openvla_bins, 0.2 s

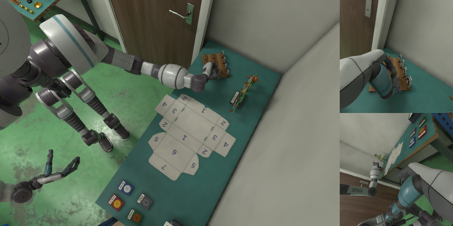R -590 240 1084, 25 -90 35, 93 32 16, 119, tips 21 -14 152, 30 130 154, 6 130 155. L 329 -275 1304, 77 6 63, 21 92 -34, 0, tips 24 -43 133, 27 -73 135, 9 -54 84. Base. Camera 1183, 0 -34 -94

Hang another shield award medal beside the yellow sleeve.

128 128 128 128 128 128 255 128 128 128 128 128 128 128 128 128 128 126 124 128 128 128 0 128 128 128 128 128 128 128 128 126 128 128 128
